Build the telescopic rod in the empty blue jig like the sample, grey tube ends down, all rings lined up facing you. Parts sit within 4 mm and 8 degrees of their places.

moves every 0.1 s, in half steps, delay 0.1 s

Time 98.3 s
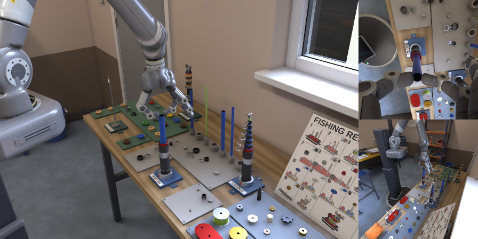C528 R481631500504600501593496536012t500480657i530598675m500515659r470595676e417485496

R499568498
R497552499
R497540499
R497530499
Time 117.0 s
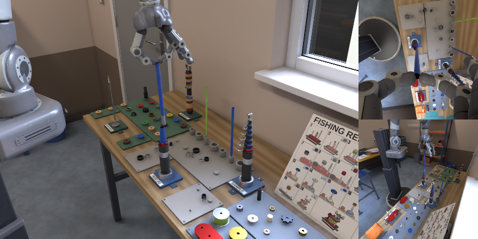C528 R481579500504600501593496537005t500483658i530595676m500511661r470597676e396468464

R499502498
R500502500
R500502500
R500502500
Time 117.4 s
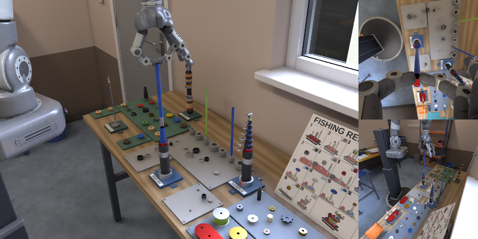C528 R481580500502600500593498537005t500483658i530595676m500511661r470597676e397468466

R500502500
hold
hold
R500502500
hold
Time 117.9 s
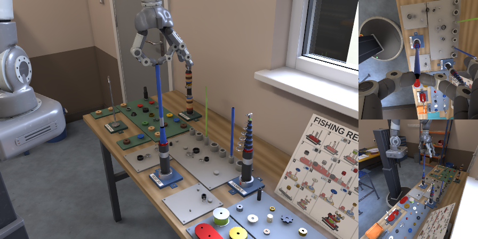C528 R481580500502600500593498537005t500483658i530595676m500511661r470597676e397468467

R500502500
R500504500
R500504500
R500504500
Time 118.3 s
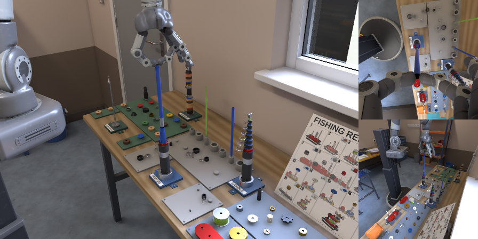C528 R481581500502600500593498537005t500483658i530595676m500511661r470597676e397468467

R500506500
R500506500
R498506501
R498506501
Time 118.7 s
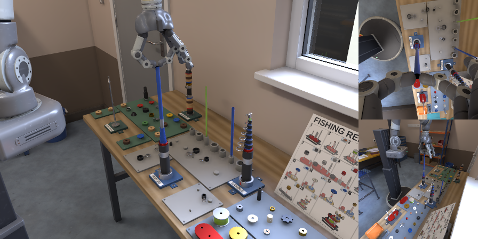C528 R481582500502600500593498537005t500483658i530595676m500511661r470597676e397469468

R500504500
hold
hold
R500504500
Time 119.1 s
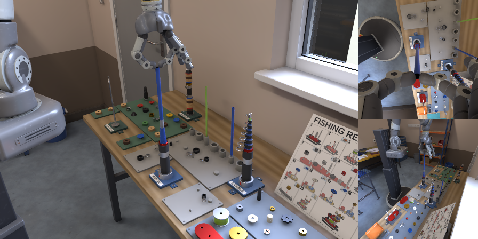C528 R481583500502600500593498537005t500483658i530595676m500511661r470597676e398469468

R500510500
R500524500
R500542500e505510535
R500572500
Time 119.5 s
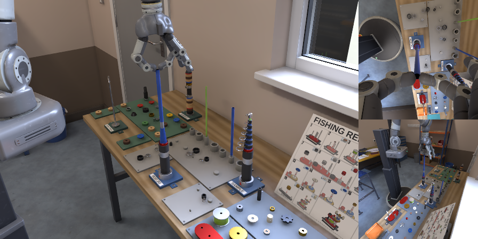C528 R481586500502600500593498537005t500483658i530595676m500512660r470597676e398469470

R500598500
R500608500
R501608497
R499608498
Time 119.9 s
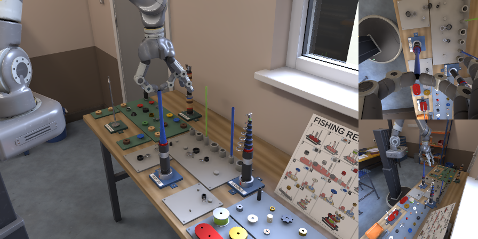C528 R481605500501600500593499537005t500483658i530595676m500512660r470597676e403474483

R497608499m500483490r500499500
R499594498
R499578498
R499560498r500499500e531528528
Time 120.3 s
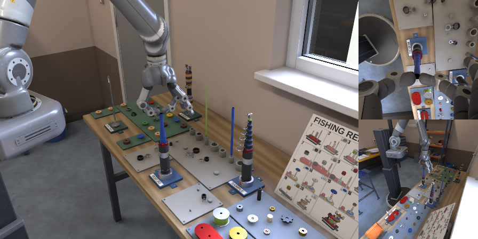C528 R481626500501600500593499537005t500483658i530595676m500512660r470596676e413482494

R497546499
R498532501
R500520500
hold
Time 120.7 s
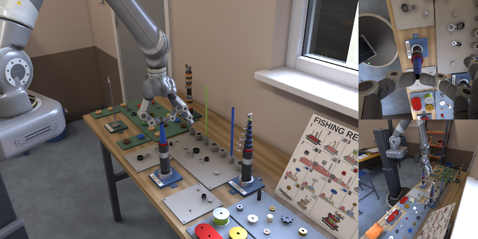C528 R481633500502600500593498536005t500483658i530595676m500512660r470595676e418487499

hold
hold
R500502500t500506497m500491496
R500494500t500500501m500499500
R500494500t500498500m500501500
